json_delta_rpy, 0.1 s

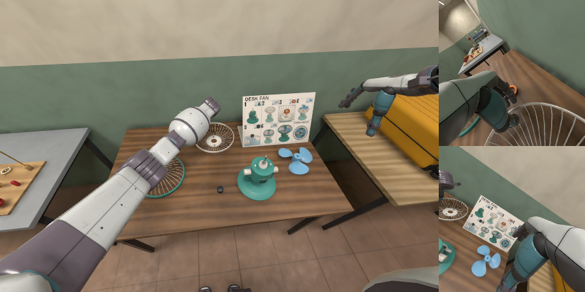R 550 -497 414, 0 0 -100, 100 0 0, 119, tips 21 -14 152, 30 130 154, 6 130 155. L 841 104 56, 0 -1 -100, -4 -100 1, 27, tips 21 -34 153, 33 -82 155, 9 -82 155. Camera 168 -5 760, 64 -5 -77, -7 -100 0

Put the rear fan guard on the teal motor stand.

{"left": {"position": {"x": -0.3, "y": 0.1, "z": -1.2}}}
